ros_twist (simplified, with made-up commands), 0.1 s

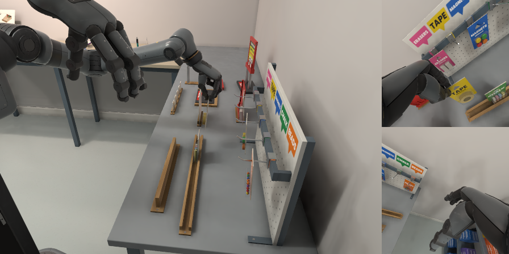R 539 23 487, 0 0 -100, 100 0 0, 96, tips 17 -13 122, 29 106 123, 6 107 125, -18 107 121. L 532 569 217, 1 -1 -100, -96 -28 0, 0, tips 17 -39 123, 24 -53 125, 6 -54 124, -13 -42 57. Base. Camera 809 -277 638, -32 78 -53, 92 39 1

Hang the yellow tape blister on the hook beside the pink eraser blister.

right_twist: {linear: {x: 0.000, y: 0.000, z: 0.000}, angular: {x: 0.00, y: 0.00, z: 0.00}}
right_gripper: {position: 0.096}
right_thumb: {thumb_x: 0.000, thumb_y: 0.000, thumb_z: 0.000}
right_index: {index_x: 0.000, index_y: 0.000, index_z: 0.000}
right_middle: {middle_x: 0.000, middle_y: 0.000, middle_z: 0.000}
right_ring: {ring_x: 0.000, ring_y: 0.000, ring_z: 0.000}
left_twist: {linear: {x: 0.158, y: -0.091, z: 0.109}, angular: {x: 0.01, y: -0.16, z: -0.18}}
left_gripper: {position: 0.000}
left_thumb: {thumb_x: 0.000, thumb_y: 0.000, thumb_z: 0.000}
left_index: {index_x: 0.000, index_y: 0.000, index_z: 0.000}
left_middle: {middle_x: 0.000, middle_y: 0.000, middle_z: 0.000}
left_ring: {ring_x: 0.000, ring_y: 0.000, ring_z: 0.000}
cmd_vel: {linear: {x: 0.000, y: 0.000}, angular: {z: 0.00}}
